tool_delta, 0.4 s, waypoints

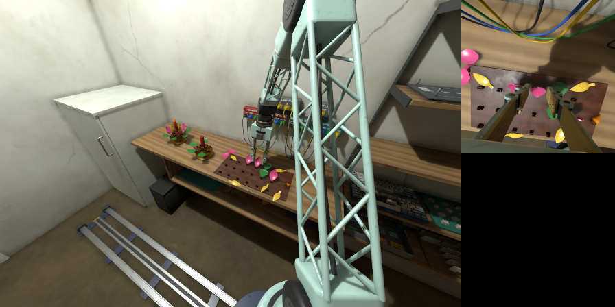R 178 615 766, -2 100 -4, 88 0 -48, 50. Base. Head -20 37. Camera 682, 0 60 80, 100 0 0

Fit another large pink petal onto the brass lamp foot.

R500500503500499500484 B500500500
